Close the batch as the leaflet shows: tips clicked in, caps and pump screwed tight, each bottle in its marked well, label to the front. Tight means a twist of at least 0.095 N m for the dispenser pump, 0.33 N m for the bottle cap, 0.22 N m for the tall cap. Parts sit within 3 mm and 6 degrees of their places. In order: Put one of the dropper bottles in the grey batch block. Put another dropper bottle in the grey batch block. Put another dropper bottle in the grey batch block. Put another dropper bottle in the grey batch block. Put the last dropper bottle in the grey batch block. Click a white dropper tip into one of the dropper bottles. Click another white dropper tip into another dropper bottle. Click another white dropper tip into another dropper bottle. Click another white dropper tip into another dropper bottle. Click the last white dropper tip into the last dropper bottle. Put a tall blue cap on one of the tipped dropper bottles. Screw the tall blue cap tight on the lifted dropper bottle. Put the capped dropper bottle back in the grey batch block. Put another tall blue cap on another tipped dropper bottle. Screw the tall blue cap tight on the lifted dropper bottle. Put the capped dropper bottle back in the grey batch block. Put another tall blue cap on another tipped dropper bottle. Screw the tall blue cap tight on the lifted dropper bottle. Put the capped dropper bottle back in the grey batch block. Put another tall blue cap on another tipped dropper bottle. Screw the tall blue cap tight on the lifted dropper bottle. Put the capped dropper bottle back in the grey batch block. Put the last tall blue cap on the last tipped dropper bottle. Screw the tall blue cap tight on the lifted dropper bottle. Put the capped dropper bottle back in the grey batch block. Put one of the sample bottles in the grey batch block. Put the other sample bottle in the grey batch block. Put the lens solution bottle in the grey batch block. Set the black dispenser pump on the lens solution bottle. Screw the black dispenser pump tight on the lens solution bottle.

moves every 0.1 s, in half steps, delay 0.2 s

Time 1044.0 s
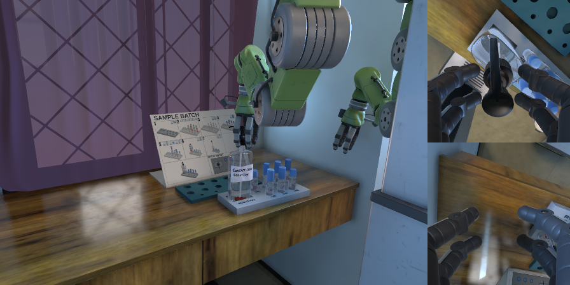C514 R619569517484598512438499421041t519471646i518529647m482529646r482471646e619530436 L523556481500600500531500595041t519528647i518472647m482472647r482527646e531517408

L495498513502388501500
L492496511502388501500
L488498509500388500500
L486498509500388500500
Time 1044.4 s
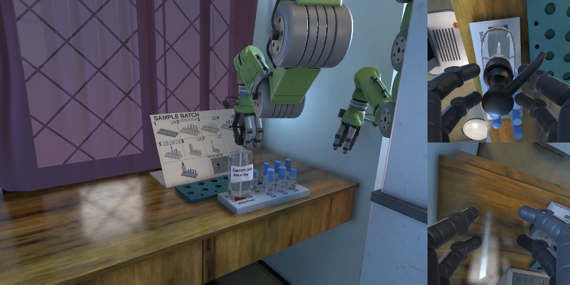C514 R619570517484598512438499421041t519471646i518529647m482529646r482471646e619530436 L523557484500600499455500589041t519528647i518472647m482472647r482528646e531512410

L484498505502388501500
L483498502502388501500
L483498498501388498500
L482498495500388500500
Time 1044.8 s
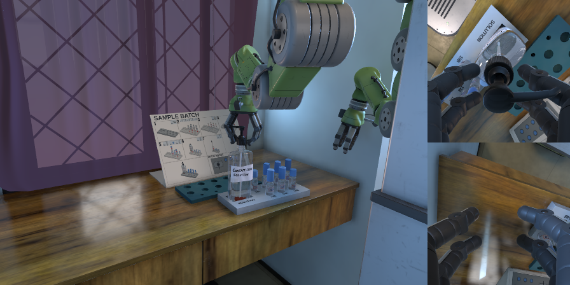C514 R619569517484598512438499421041t519471646i518529647m482529646r482471646e619530436 L520556486500600499404500528041t519528647i518472647m482472647r482528646e530508412

L484498491500388500500e497490494
L486498488502388501500
L490498485502388501500
L491498484500388500500
